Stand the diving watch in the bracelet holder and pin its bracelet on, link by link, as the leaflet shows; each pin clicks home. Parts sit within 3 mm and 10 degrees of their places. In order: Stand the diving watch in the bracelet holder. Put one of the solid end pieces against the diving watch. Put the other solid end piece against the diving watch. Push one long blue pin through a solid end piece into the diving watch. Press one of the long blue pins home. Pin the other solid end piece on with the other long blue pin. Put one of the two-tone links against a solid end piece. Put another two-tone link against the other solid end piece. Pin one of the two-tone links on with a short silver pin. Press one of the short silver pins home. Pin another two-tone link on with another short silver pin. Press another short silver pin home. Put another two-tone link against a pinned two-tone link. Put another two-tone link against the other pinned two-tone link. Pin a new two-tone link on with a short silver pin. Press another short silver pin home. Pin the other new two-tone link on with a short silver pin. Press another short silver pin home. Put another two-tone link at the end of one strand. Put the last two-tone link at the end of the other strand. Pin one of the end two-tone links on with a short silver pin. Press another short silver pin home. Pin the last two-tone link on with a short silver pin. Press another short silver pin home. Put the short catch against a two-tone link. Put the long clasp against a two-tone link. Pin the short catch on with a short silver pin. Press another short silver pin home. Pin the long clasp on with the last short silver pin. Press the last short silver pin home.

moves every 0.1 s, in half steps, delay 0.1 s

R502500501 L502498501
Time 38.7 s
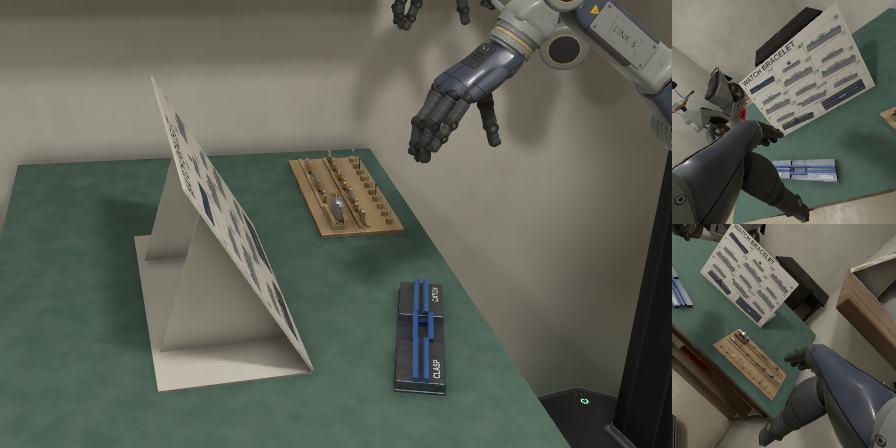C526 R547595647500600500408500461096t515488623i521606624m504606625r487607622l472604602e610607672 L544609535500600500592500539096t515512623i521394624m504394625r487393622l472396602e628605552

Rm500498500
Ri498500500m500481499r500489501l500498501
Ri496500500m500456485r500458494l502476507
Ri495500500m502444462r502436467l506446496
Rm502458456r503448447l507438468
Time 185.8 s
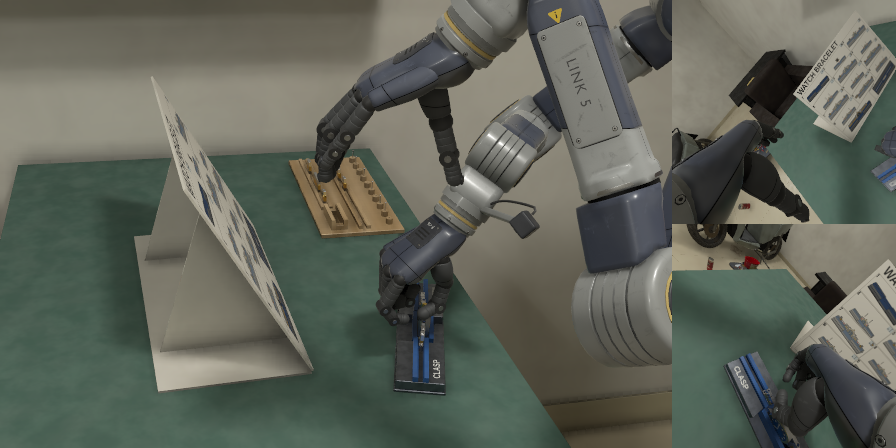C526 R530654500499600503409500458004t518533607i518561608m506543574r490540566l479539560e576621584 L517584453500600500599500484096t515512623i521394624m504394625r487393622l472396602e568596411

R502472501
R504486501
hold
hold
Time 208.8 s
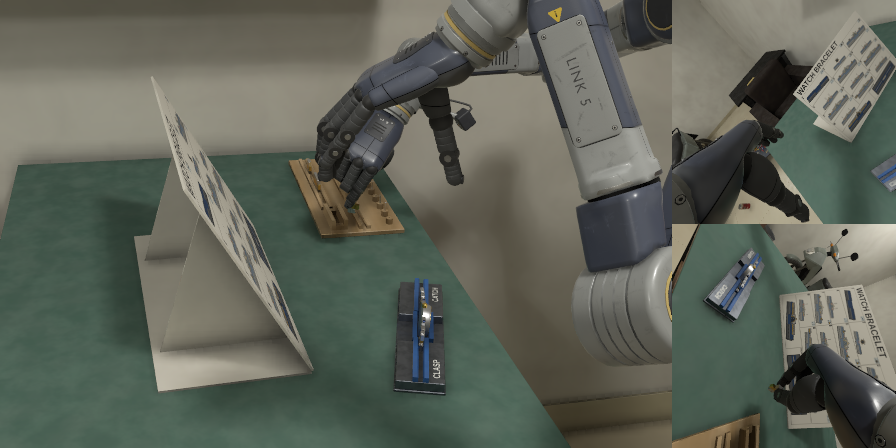C526 R512647569464593513468501405000t515539625i516554626m507544566r490541559l478540554e602603631 L517584453500600500599500484096t515512623i521394624m504394625r487393622l472396602e568596411

R526500410498436499500e447494475
R526500410500436500500e438492469
R526498410500434500500e434494460
R527498408500434500500e430496450
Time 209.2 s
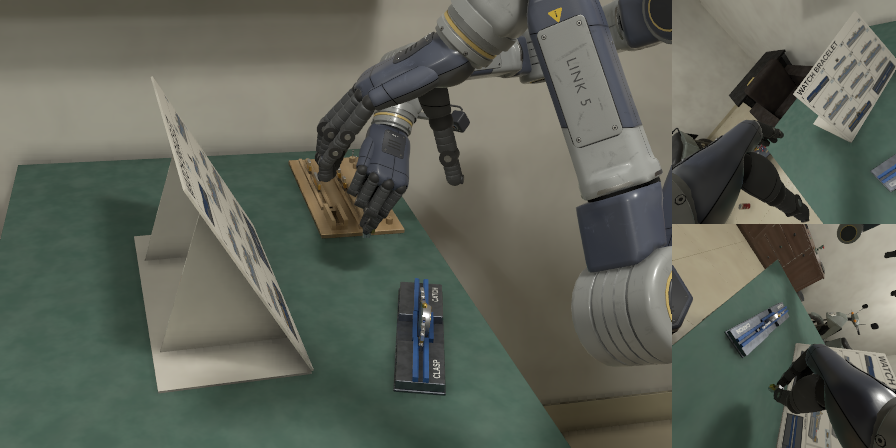C526 R519647546463593492523500403000t515539625i516554626m507544566r490541559l478540554e587602624 L517584453500600500599500484096t515512623i521394624m504394625r487393622l472396602e568596411

R527498408500436500500e428492444
R527500408500436500500e428490435
R524500409498436499500e427484425
R524500409498436499500
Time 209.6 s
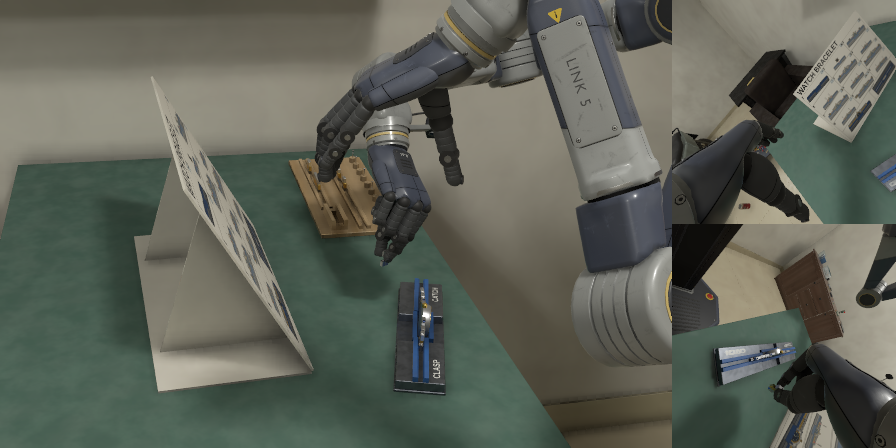C526 R524647525472593475566500425000t515539625i516554626m507544566r490541559l478540554e571599610 L517584453500600500599500484096t515512623i521394624m504394625r487393622l472396602e568596411

R524498409500436500500
R525498407500436500500
R524500409500438500500
R522504417499442502500e461472382
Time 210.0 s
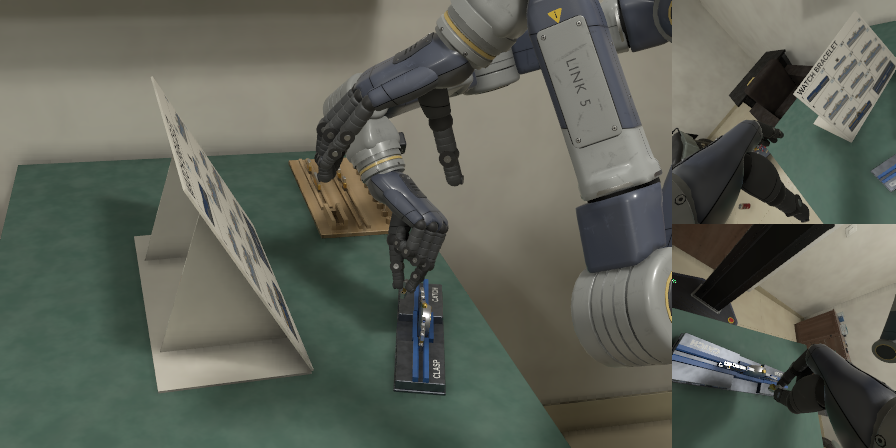C526 R530647505487593465593500464000t515539625i516554626m507544566r490541559l478540554e559596586 L517585453500600500599500484096t515512623i521394624m504394625r487393622l472396602e568596411

R521510429499450502500
R514524454499466502500
R509536475500482500500
R504536493
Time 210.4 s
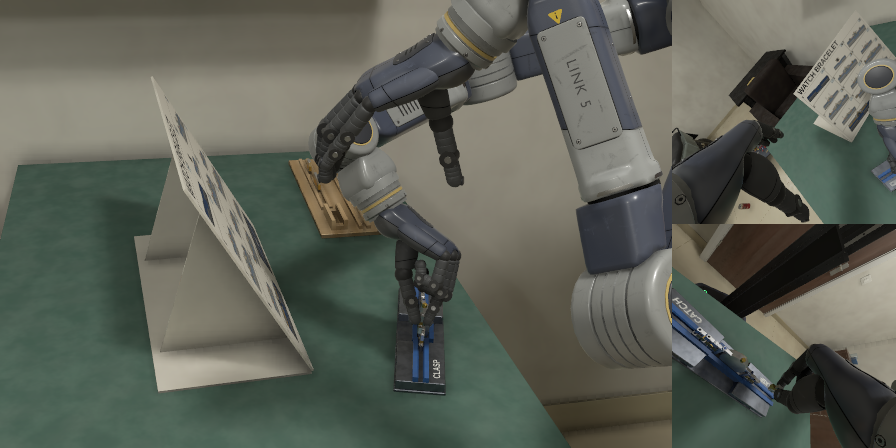C526 R533652493497593463600500491000t515539625i516554626m507544566r490541559l478540554e556593568 L517585453500600500599500484096t515512623i521394624m504394625r487393622l472396602e567596411

R504526501
R503514503499500502500
hold
hold
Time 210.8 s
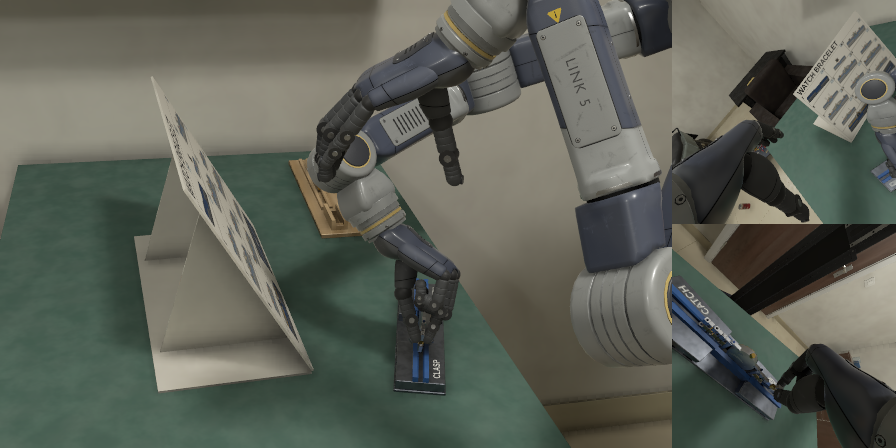C526 R533656493497593462600500492000t515539625i516554626m507544566r490541559l478540554e557595567 L517584453500600500599500484096t515512623i521394624m504394625r487393622l472396602e567595411

hold
hold
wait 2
R503498503
hold
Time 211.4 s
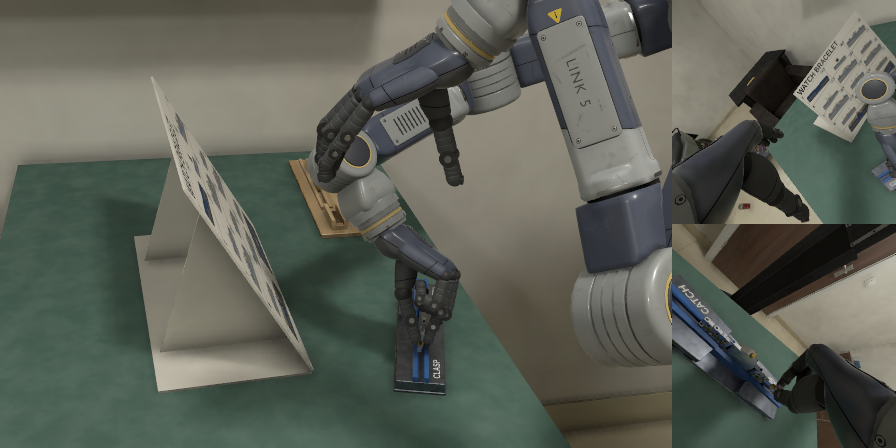C526 R533656493497593463600500492000t515539625i516554626m507544566r490541559l478540554e557595567 L517585453500600500599500484096t515512623i521394624m504394625r487393622l472396602e567596411

hold
R501500502501502498500
R501500502503502495500
R503500503504504493500
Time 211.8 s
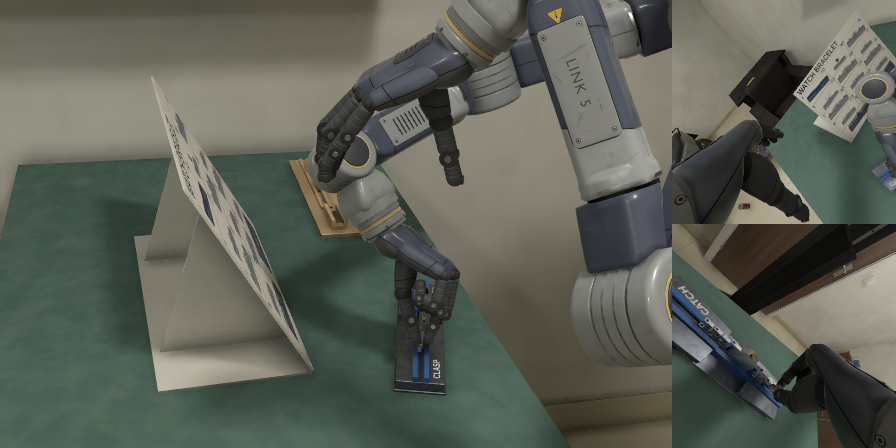C526 R533656493497593463600499491000t515539625i516554626m507544566r490541559l478540554e557595567 L517584453500600500599500484096t515512623i521394624m504394625r487393622l472396602e567596411

R503500503504504493500
R503502505504504493500
R501502502503504495500i501493498m500500501r500501500
R503504503503506495500
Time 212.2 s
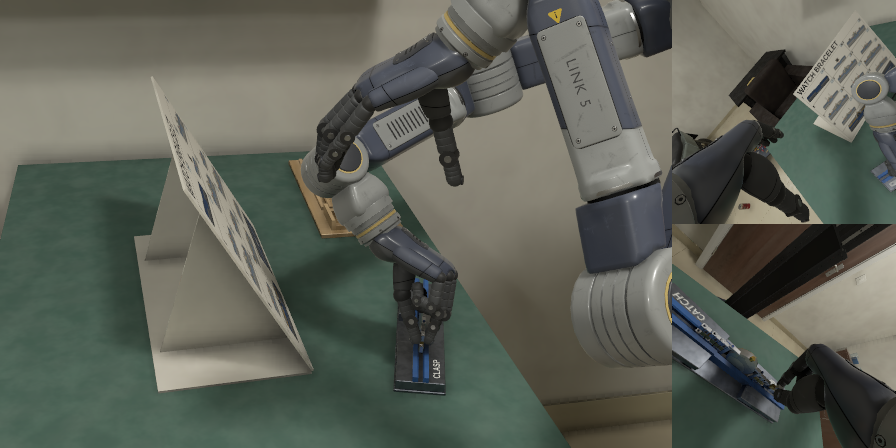C526 R533657494502594466599494488000t515539625i516554626m507544566r490541559l478540554e557595564 L517585453500600500599500484096t515512623i521394624m504394625r487393622l472396602e567596411

R503504503503504495500
R503510505501502496500t501507498
R501514502501502498500
R503512505
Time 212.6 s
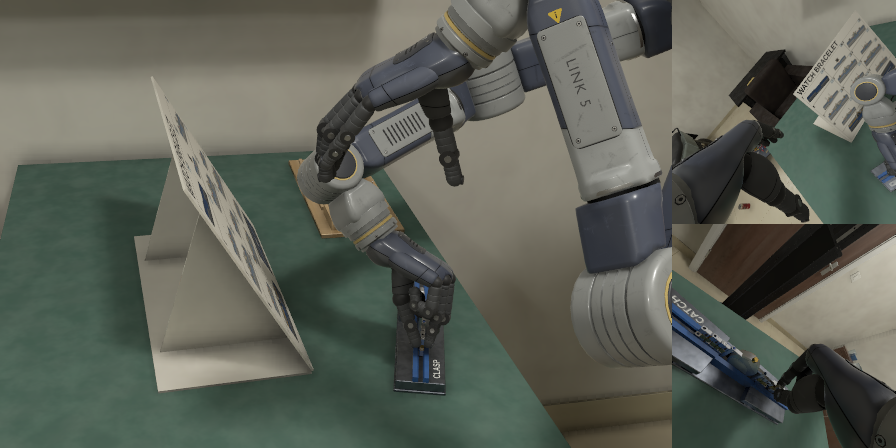C526 R533659494504595468598490485000t515539625i516555626m507544567r490541560l478540554e557596562 L517585453500600500599500484096t515512623i521394624m504394625r487393622l472396602e567596411

R504506507
R503502511
R503500511
R504500509
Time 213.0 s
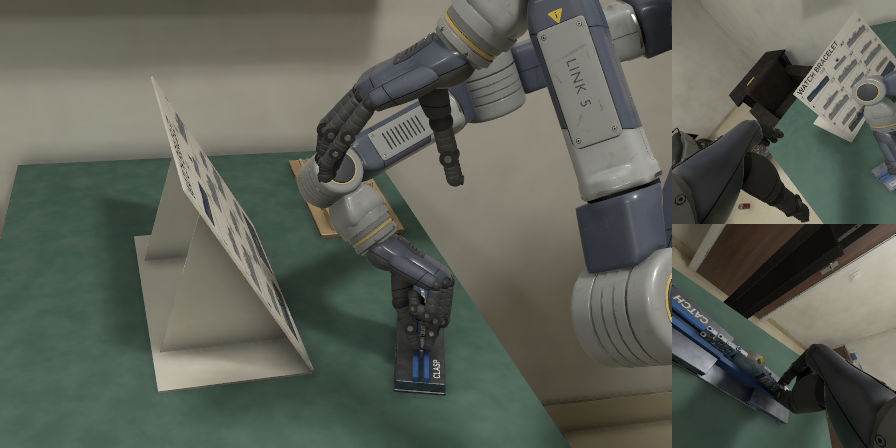C526 R533660495504595468598491485000t514539625i516555626m507544567r490541560l478540554e557596563 L517584453500600500599500484096t515512623i521394624m504394625r487393622l472396602e567596411

Rt502505498i501495498
Rt500502500i500498500
Rt500499500i500501500
Rt500498500i500502500
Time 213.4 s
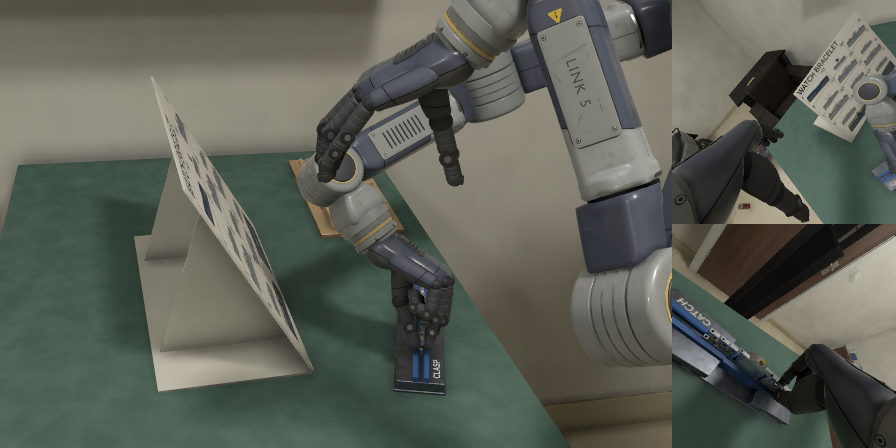C526 R533660496504595468598491485000t514538625i516555626m507544567r490541560l478540554e557597563 L517585453500600500599500484096t515512623i521394624m504394625r487393622l472396602e567596411

Rt500497500i499503500
Rt500496500i499505500
Rt501493499i499507499m500500502r500500502l500500502
Rt501495499r500499505l500500503
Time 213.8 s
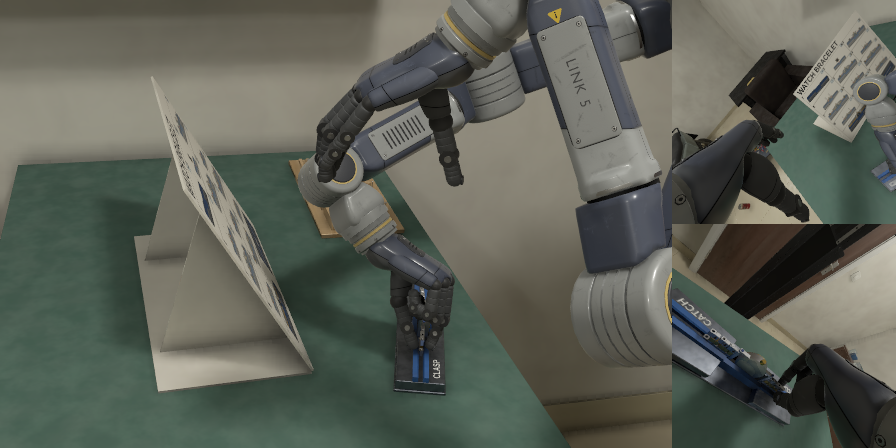C526 R533660496504595468598491485001t514535625i516559626m507544567r490541560l478540554e557597563 L517585453500600500599500484096t515512623i521394624m504394625r487393622l472396602e567596411

Ri500503499m500500502
Rm500500502r500499503
Rm500500502r500500502l500500501
Rm500500502l500500501
Rm499500502
Rm499500502r500500501
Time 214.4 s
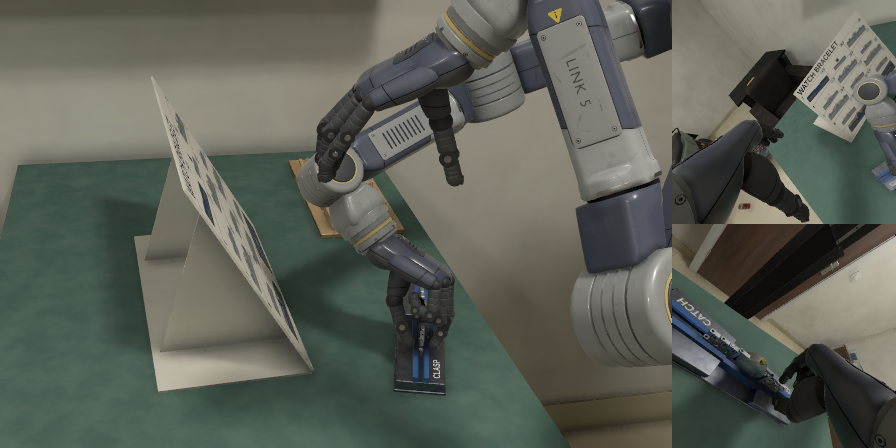C526 R533660496504595468598491485007t515531624i516563625m506544572r490540565l478540558e557597563 L517584453500600500599500484096t515512623i521394624m504394625r487393622l472396602e567596411

Rm500500502l501499501
R504496501m500500502
R504488501m500500502
R501478502l500499501
R501464502e492480508
R504452501
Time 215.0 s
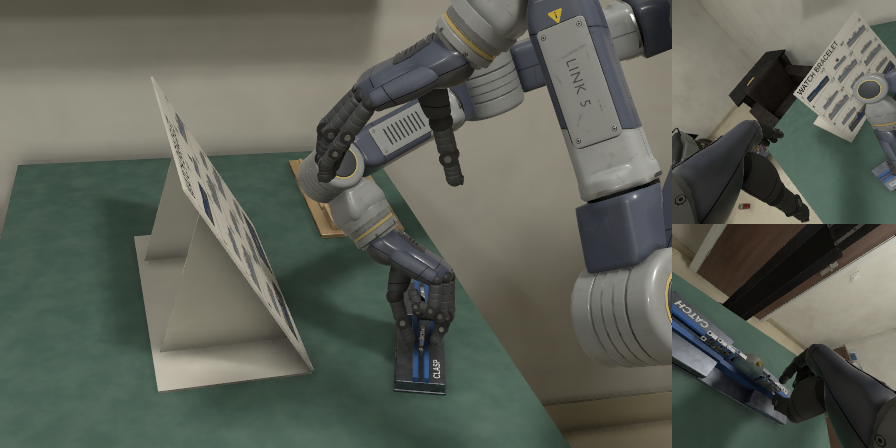C526 R533657496504595468598491485007t515531624i516563625m506544574r490540566l479539559e556595565 L517585453500600500599500484096t515512623i521394624m504394625r487393622l472396602e567596411

R504456501
R503472503
R501486502
R502494501
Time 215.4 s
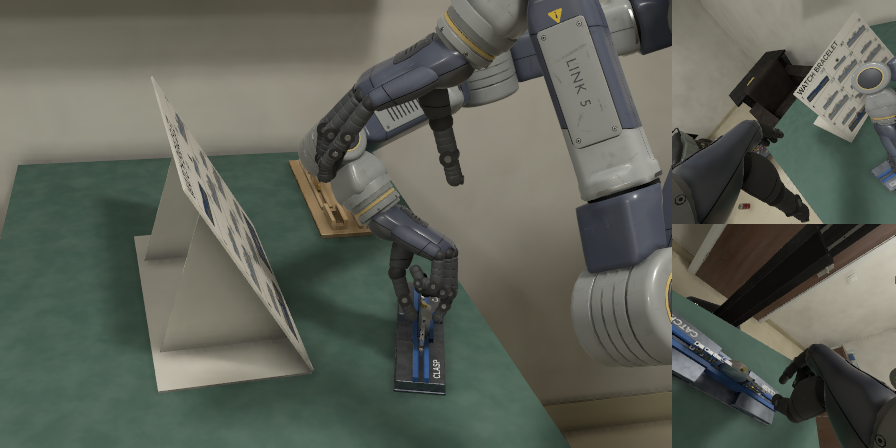C526 R533650496504595468598491485007t515531624i516563625m506544574r490540566l478539560e556592567 L517584453500600500599500484096t515512623i521394624m504394625r487393622l472396602e568596411

hold
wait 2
Rt500496502i499506502
Rt500483503i499520503
Rt500468501i499533500
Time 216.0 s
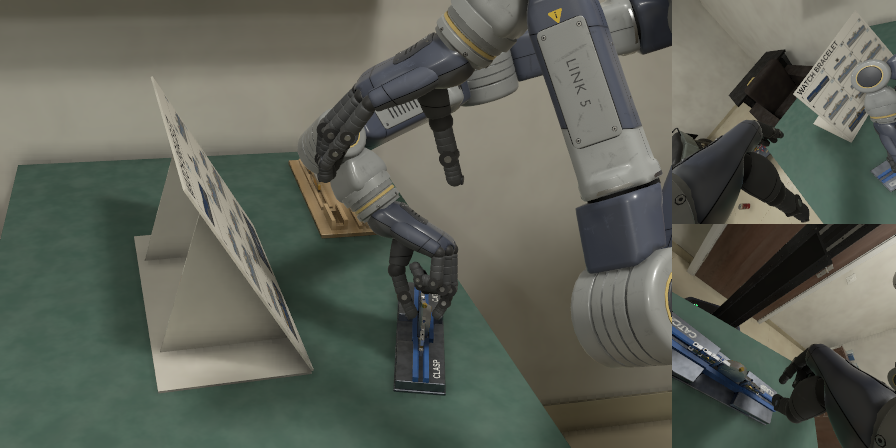C526 R533649496504595468598491485009t515530624i515564626m506544574r490540566l478539560e555592567 L517585453500600500599500484096t515512623i521394624m504394625r487393622l472396602e568596411

Rt500464498i500535497
Rt501472496i501524496
hold
hold
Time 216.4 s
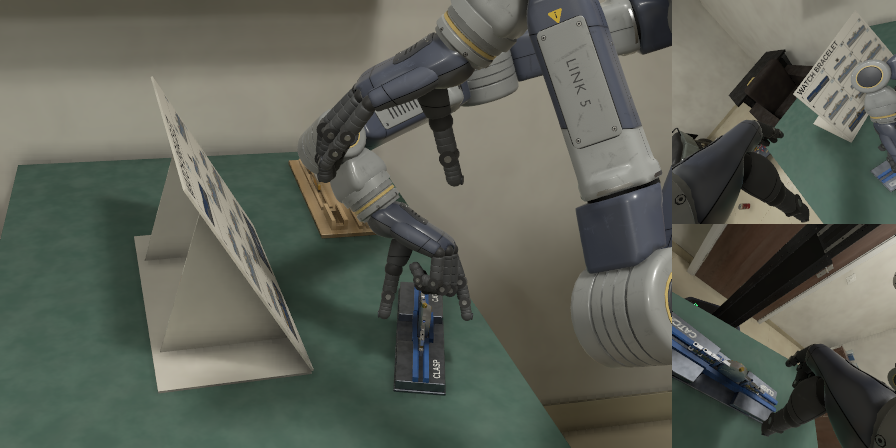C526 R533649496504595468598491485065t515493625i515603625m506544574r490540566l478539560e555592567 L517585453500600500599500484096t515512623i521394624m504394625r487393622l472396602e568596411

hold
R503498513500506500500t500504501i500496501
R502500525502512501500t500512501i500488501
R501500544504522501500t500513501i500488501
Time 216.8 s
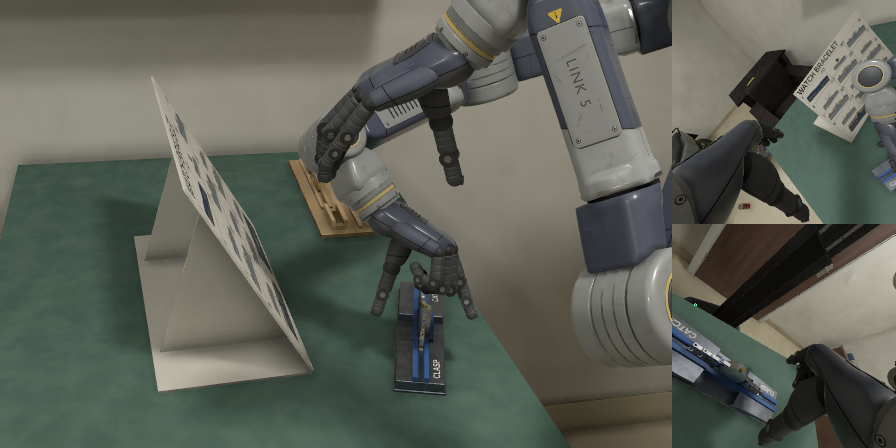C526 R533649497503595468598491482067t516490624i516601625m506544574r490540566l478539560e556593571 L517585453500600500599500484096t515512623i521394624m504394625r487393622l472396602e568596411

R499500558504532501500t500512499i500491499
R499500566504536499500t500510493i500490489e520514588
R499500566504536499500t500512486i500488484e523510583
R500502564504536499500t500511484i500489484e529512578
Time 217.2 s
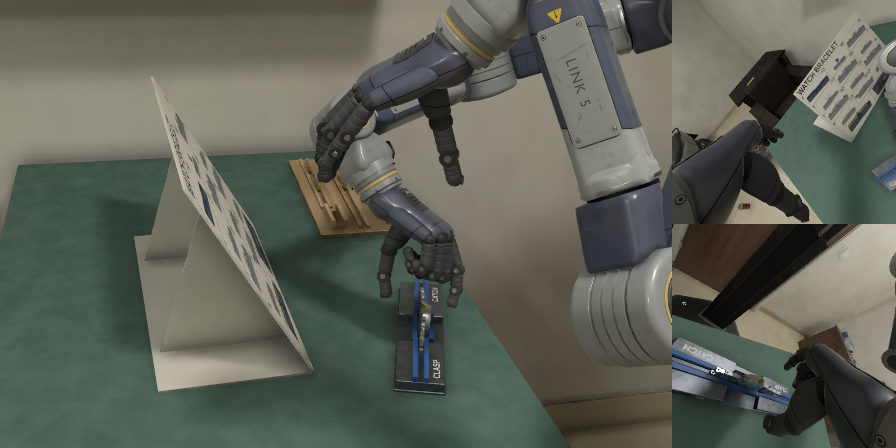C526 R532649508497596471592492462046t516505623i516588624m506544574r490540566l478539560e559596585 L517584453500600500599500484096t515512623i521394624m504394625r487393622l472396602e568596411

R500502564504536499500t501511488i501491491e532512573
R500500564505536497500t501512494i501490497
R499502566505536497500t501510498i501490499
R499502566505536497500t501510500i502488500
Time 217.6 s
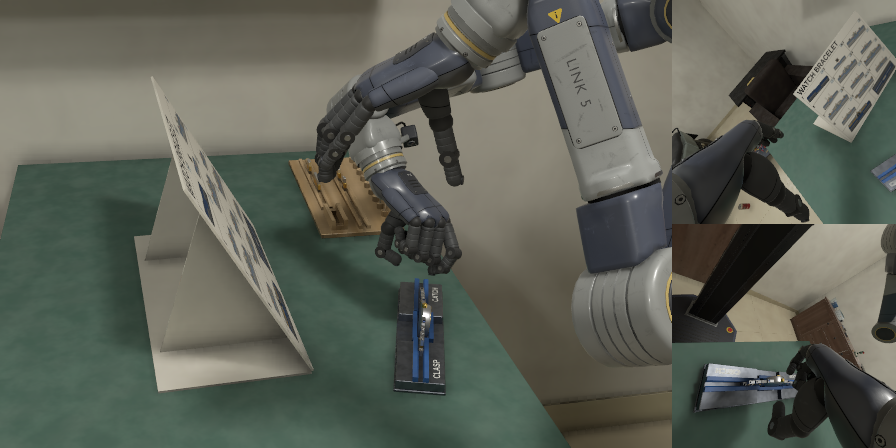C526 R531650524490597477576493436021t517521607i517571608m506544574r490540566l478539560e568599605 L517584453500600500599500484096t515512623i521394624m504394625r487393622l472396602e568596410

R499500566505536497500i501495500
R498500564505536497500t501505500i501495500e542502553
R498502564505534497500t500506500i500496500e543500549
R498502564503534497500t499497499i500497499e546502543
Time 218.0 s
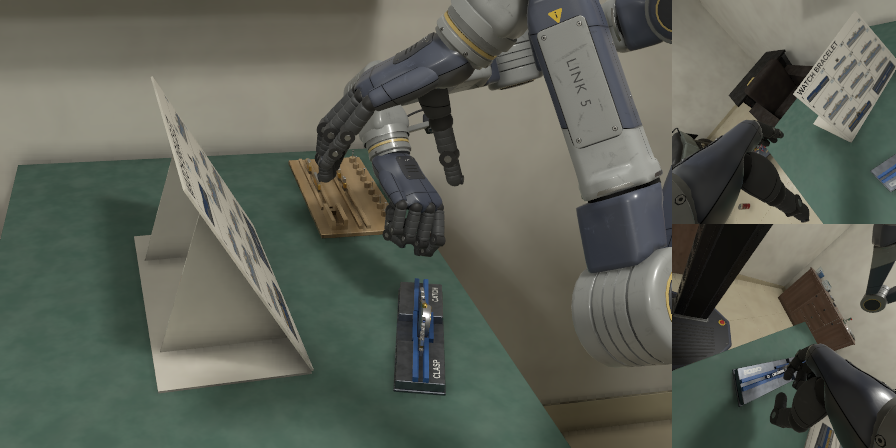C526 R531650536487598483558494419009t518529607i518564608m506544574r490540566l478539560e576601614 L517585453500600500599500484096t515512623i521394624m504394625r487393622l472396602e568596410

R498502564503536497500t499497499i500496499m500500497r500500497l501501498e547504540
R497502565505536497500t500501500i500499500m500499500r500501500l501500500e546502537
R497500565503536497500t501503500m500500501r500500501e545502533
R498500564503536495500t501504500r500500501l500500501e546502529
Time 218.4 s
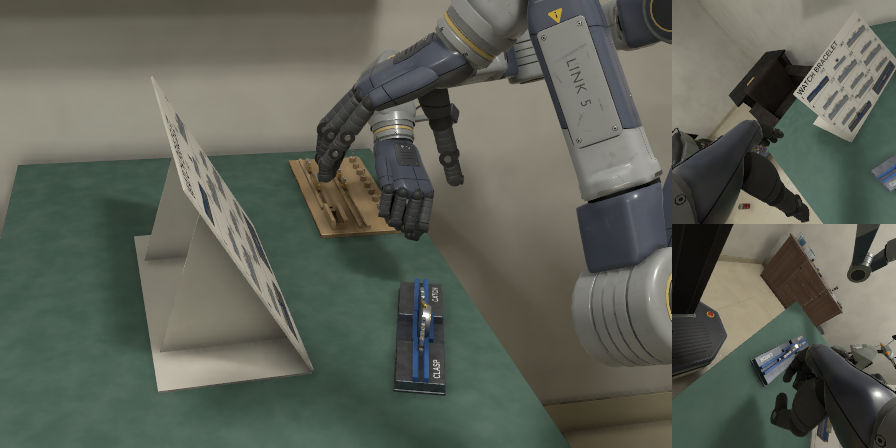C526 R529651552486598491531495405006t517530607i518560607m506543573r490540565l479539559e589601626 L517584453500600500599500484096t515512623i521394624m504394625r487393622l472396602e568596411

R498502564503536495500t500500499i500499499m500501500e543500526
R498502564503536497500t500501499i500497499m500500498r500500497l500501498e543500524
R497500565501536496500i500499500m500501500r499500500l501500500e542500521
R498502564502536494500t500502499i500498499m500500499r500500499l500500499
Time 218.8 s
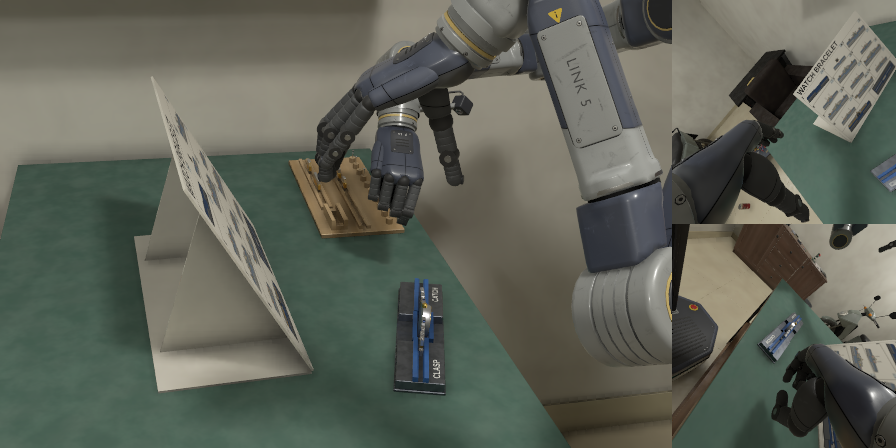C526 R528651565487599496507497400004t518532606i518559607m506544573r490540565l479539559e597602630 L517585453500600500599500484096t515512623i521394624m504394625r487393622l472396602e568596411

R495502565502536494500t500501501i500502501m500500501r500500502l500500501
R496502563501534496500m500500501l500500501
R496500563501536496500r500500501e534494513
R498500564502536494500
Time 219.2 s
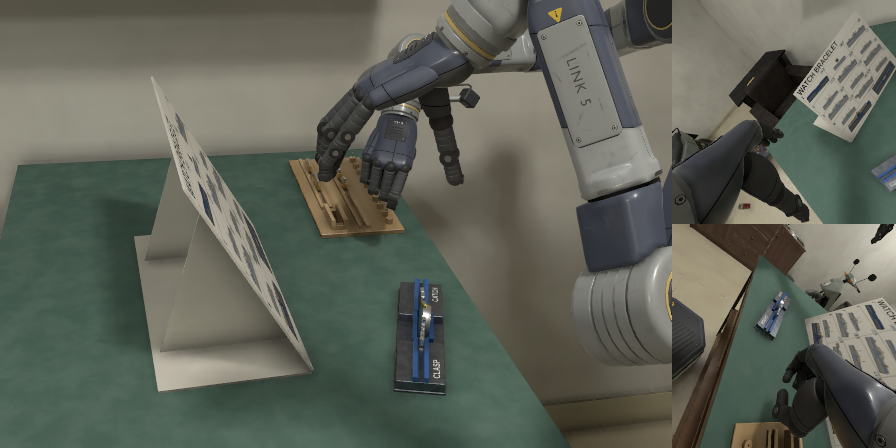C526 R527652579490600499480497402003t518533606i518560608m506543574r490540566l479539559e606602633 L517584453500600500599500484096t515512623i521394624m504394625r487393622l472396602e568596411

R497502565502536494500
R495504565501536496500
R496506563499534496500
R498514553499530496500e519498505
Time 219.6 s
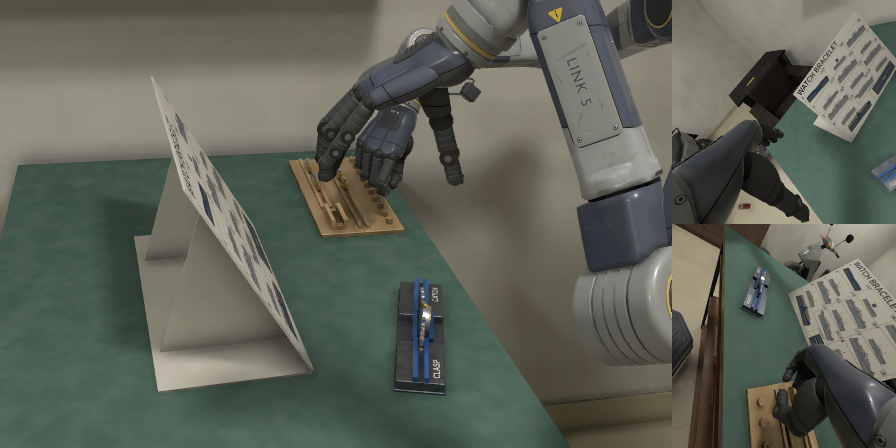C526 R526653595495600502451499413003t518533607i518560608m506544574r490540566l479539560e614602636 L517584453500600500599500484096t515512623i521394624m504394625r487393622l472396602e568596411

R499524541501522498500
R500526523501512498500
R500524506
R500514500
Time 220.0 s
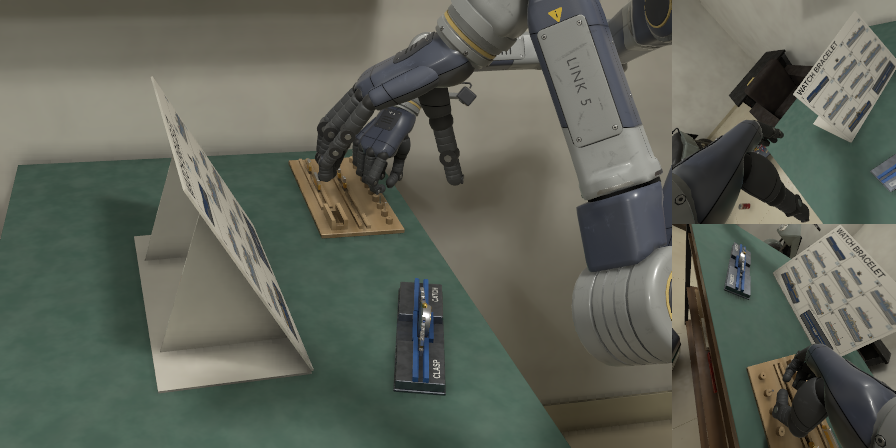C526 R526657602497600502440500420003t518533607i518560608m506544574r490540566l479539560e616602636 L517584453500600500599500484096t515512623i521394624m504394625r487393622l472396602e568596411

hold
R502498499
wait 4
R501498498
hold
hold
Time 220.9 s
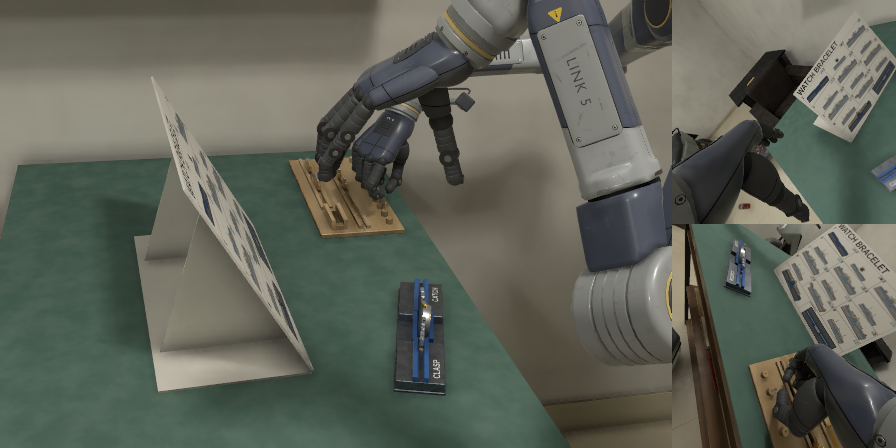C526 R525659602498600502439500420003t518533607i518560608m506544574r490540566l479539560e616603635 L517584453500600500599500484096t515512623i521394624m504394625r487393622l472396602e568596411

hold
R502508499
R504516499
R504520499499502502500
R504518501
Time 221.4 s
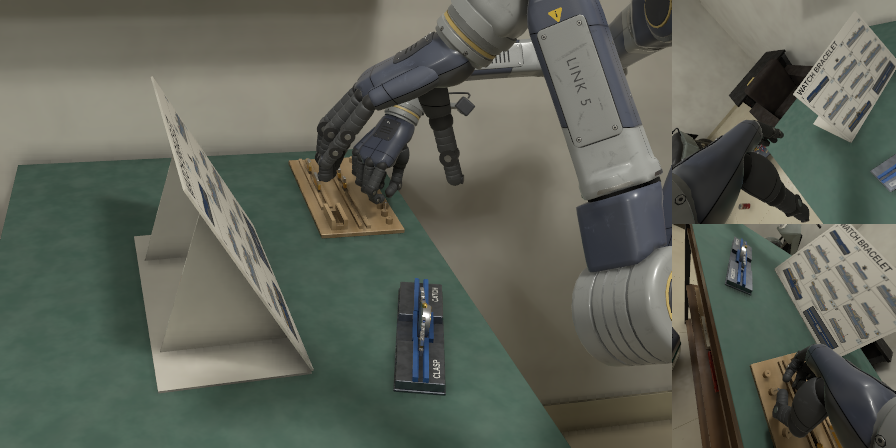C526 R526662602497600502439500421003t518533607i518560608m506544574r490540566l479539560e617605634 L517584453500600500599500484096t515512623i521394624m504394625r487393622l472396602e568596411

hold
R502502499
Rt500504500i500495500
Rt500505500
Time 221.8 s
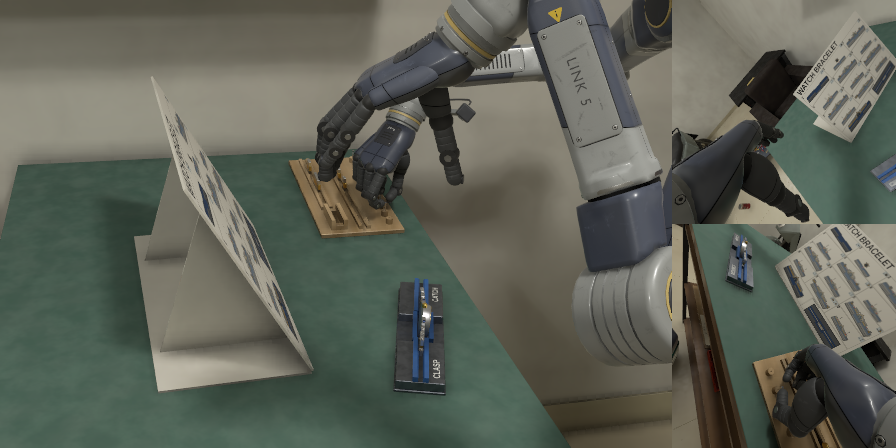C526 R526663602497600502439500421003t518534607i518560608m506544574r490540566l479539560e617606634 L517584453500600500599500484096t515512623i521394624m504394625r487393622l472396602e568596411

Ri500495500
Ri501494500
hold
Rt500501500i501496499
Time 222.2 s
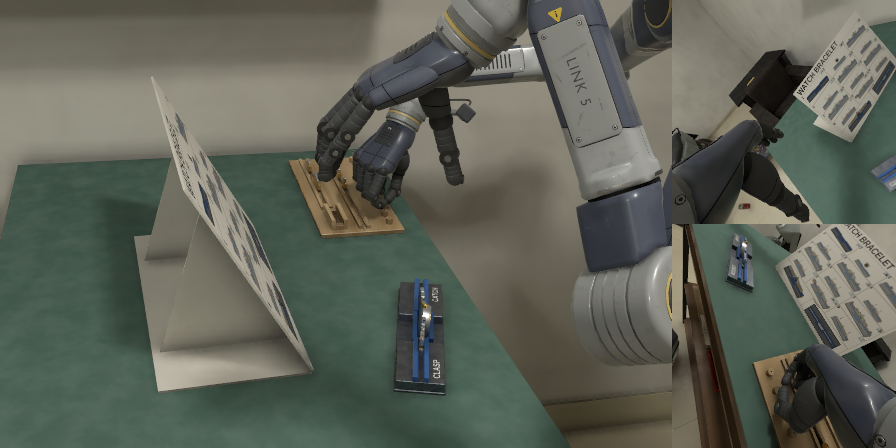C526 R526663602497600502439500421000t518538607i519554609m506544574r490540566l479539560e617606634 L517584453500600500599500484096t515512623i521394624m504394625r487393622l472396602e568596411

Rt500503500
Rt500501498i500498498
Rt500502498i500497498m500500497r500500497l500500498
hold
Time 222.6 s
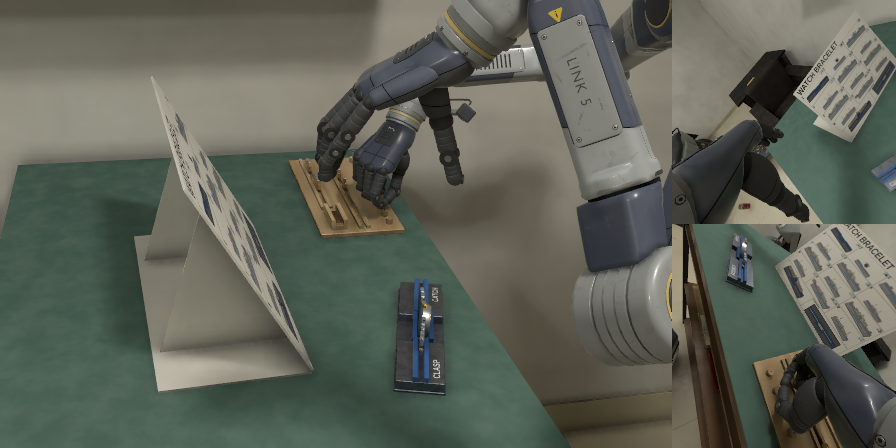C526 R526663602497600502439500421000t517539606i519552608m506544574r490540566l479539559e617606634 L517584453500600500599500484096t515512623i521394624m504394625r487393622l472396602e568596411

Ri501496498m500500497r500500497l501500497
Ri500497499m500500498
Rt500501500i500499500m500500501r500500501l500500501
Rt500499500i500501500
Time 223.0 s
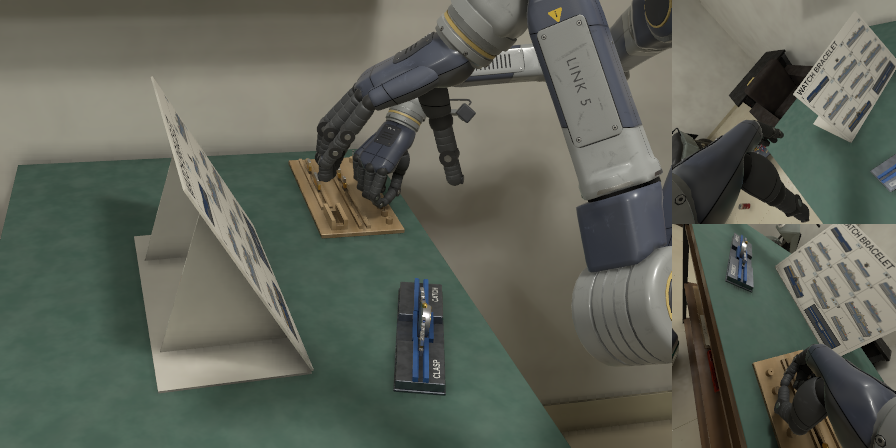C526 R526663602497600502439500421000t517538606i519551608m506544571r490540563l479539557e617606634 L517584453500600500599500484096t515512623i521394624m504394625r487393622l472396602e568596411

Rt500498500i500503500
Rt500496500i500504500
Rt500496500i499508500m500500501r500500501l500500501
Rm500500502
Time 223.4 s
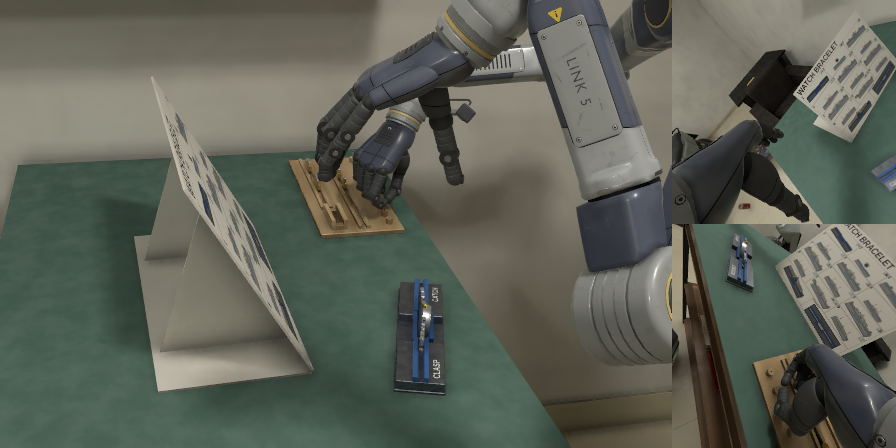C526 R526663602497600502439500421000t517536606i519554608m506544572r490540564l478539558e617606634 L517584453500600500599500484096t515512623i521394624m504394625r487393622l472396602e568596411

Rr500500501
R502498501r500500501l501500501
R500490500
R500482500
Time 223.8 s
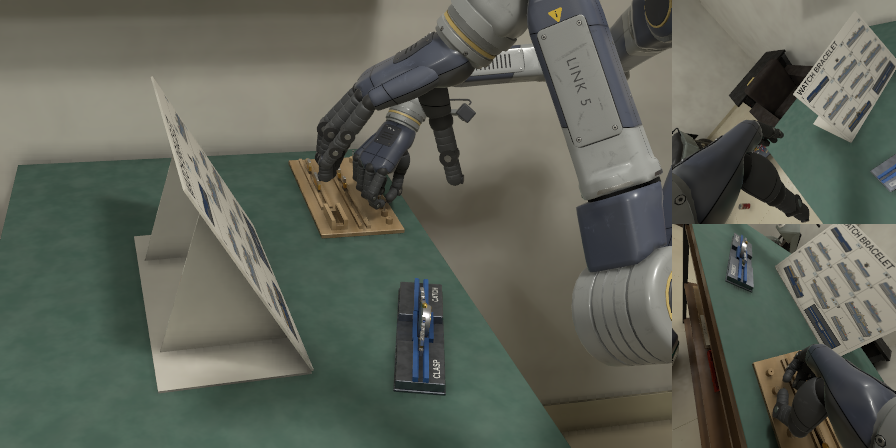C526 R526663602497600502439500421003t517534606i518560608m506544574r490540566l479539560e617606634 L517584453500600500599500484096t515512623i521394624m504394625r487393622l472396602e568596411

R500480500
R500482500
R502488501501498498500
R502494501
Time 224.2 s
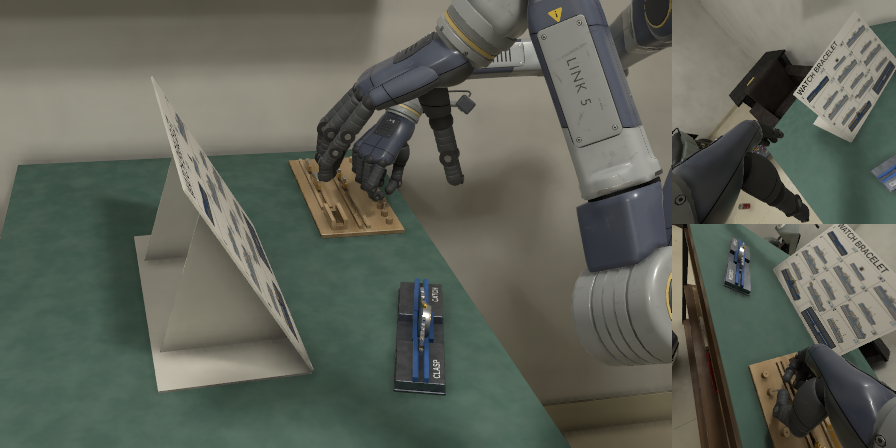C526 R526659602497600502439500421003t517534606i518560608m506544574r490540566l479539560e616604635 L517584453500600500599500484096t515512623i521394624m504394625r487393622l472396602e568596411

R500498500500500500500
hold
R502500499
R502508501
R502516501e498500499
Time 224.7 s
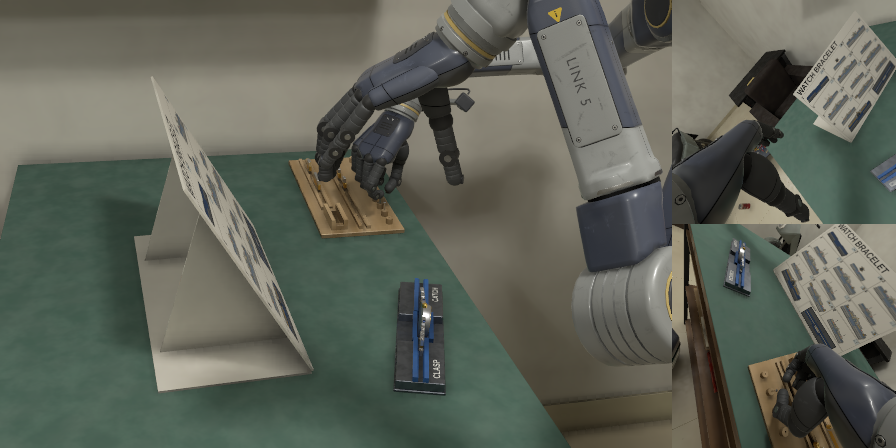C526 R525659602498600502439500421003t517534606i518560608m506544574r490540566l479539560e616604635 L517584453500600500599500484096t515512623i521394624m504394625r487393622l472396602e568596411

R502518501
R501514502
R502510501
hold
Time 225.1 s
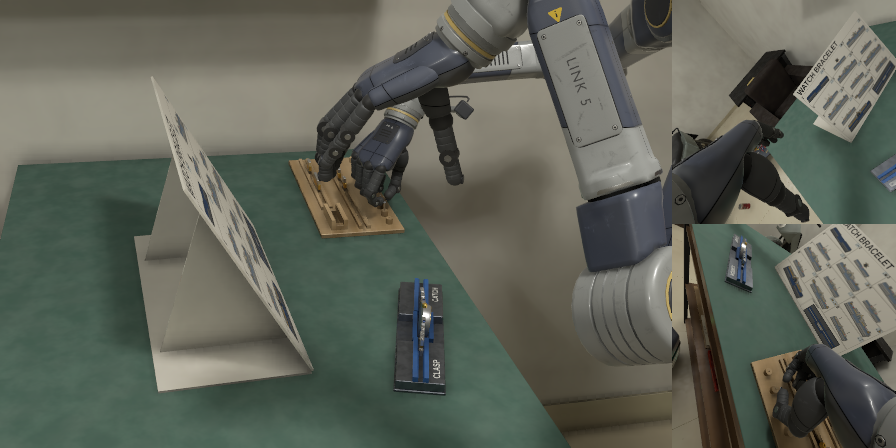C526 R525663602498600502439500421003t517534606i518560608m506544574r490540566l479539560e616605634 L517584453500600500599500484096t515512623i521394624m504394625r487393622l472396602e568596411

hold
Rt500504500i500496500
Rt500505500i500495500
Ri500495500
Ri501495500
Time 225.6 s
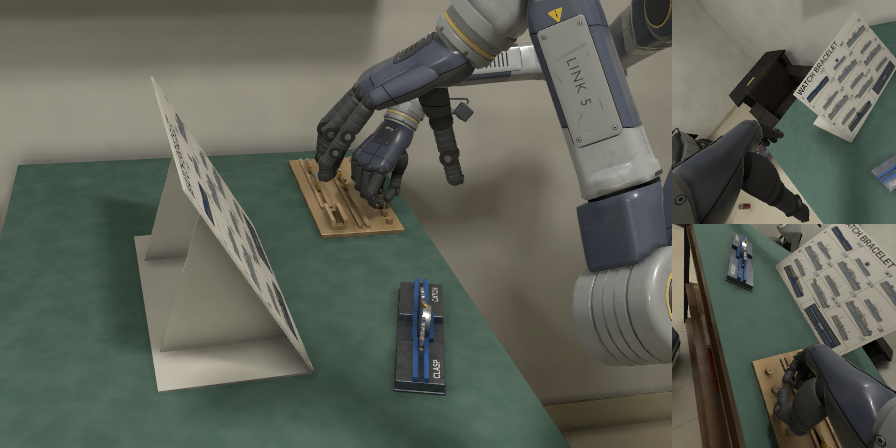C526 R525663602498600502439500421000t517537606i518557608m506544574r490540566l479539560e616605634 L517584453500600500599500484096t515512623i521394624m504394625r487393622l472396602e568596411

Ri501495499
Rt500501500
hold
Rt500501499i500498499l500500499
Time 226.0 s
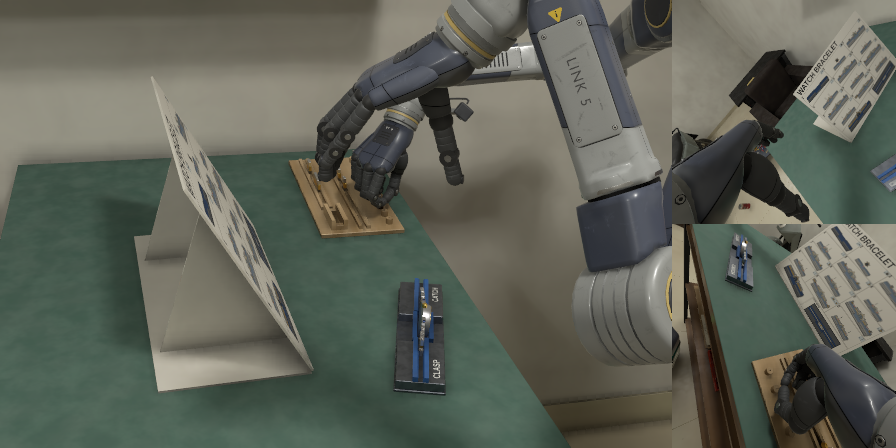C526 R525663602498600502439500421000t517539606i519552608m507544574r490540566l479539560e616605634 L517584453500600500599500484096t515512623i521394624m504394625r487393622l472396602e568596411

Rt500503498i500497498m500500497r500500497l500500498
Rl500500497
Rt501503498i501497498m500500497r500500497
R502498499m500500497r500500497l500500498
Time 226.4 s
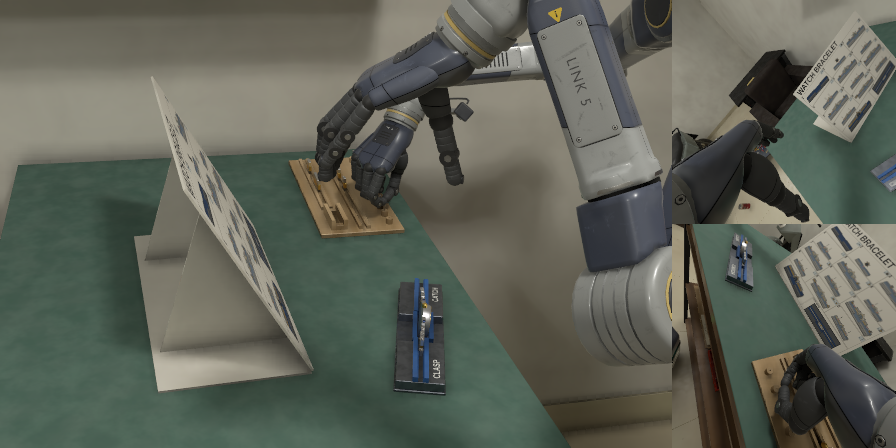C526 R525663602498600502439500421000t517539606i519552608m507544572r490540564l479539557e616605634 L517584453500600500599500484096t515512623i521394624m504394625r487393622l472396602e568596411

R502490499m500500497r500501498l500501498
R502482501r500501498
R502476501i500497499
R501470498
